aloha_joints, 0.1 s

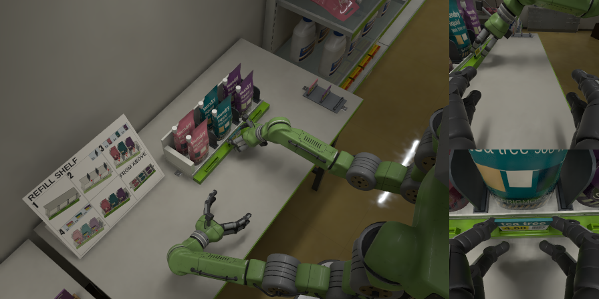R joints -6 -4 59 44 13 -67 116, 704 -154 857, 67 -1 -74, -2 -100 0, 66, tips 18 -41 147, 18 41 147, -18 29 146, -18 -29 146. L joints 22 9 54 18 129 -141 41, 535 135 917, -1 -98 -21, -100 1 0, 124, tips 18 70 146, 18 -70 146, -18 -70 146, -18 70 147. Torso joints 677. Base. Camera 169 651 2195, 34 -45 -83, -80 -60 0
[0.381, 0.165, 0.935, 0.319, 2.249, -2.469, 0.716, 0.98, 0.018, 0.070, 0.146, 0.018, -0.070, 0.146, -0.018, -0.070, 0.146, -0.018, 0.070, 0.147, -0.102, -0.065, 1.036, 0.763, 0.222, -1.172, 2.031, 0.52, 0.018, -0.041, 0.147, 0.018, 0.041, 0.147, -0.018, 0.029, 0.146, -0.018, -0.029, 0.146, 0.677, 0.000, 0.000, 0.000]

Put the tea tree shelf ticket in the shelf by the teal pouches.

[0.381, 0.166, 0.935, 0.319, 2.249, -2.469, 0.716, 0.98, 0.018, 0.070, 0.146, 0.018, -0.071, 0.146, -0.018, -0.070, 0.146, -0.018, 0.070, 0.146, -0.102, -0.064, 1.035, 0.762, 0.222, -1.171, 2.030, 0.55, 0.018, -0.044, 0.147, 0.018, 0.043, 0.147, -0.018, 0.031, 0.146, -0.018, -0.031, 0.146, 0.677, 0.000, 0.000, 0.000]
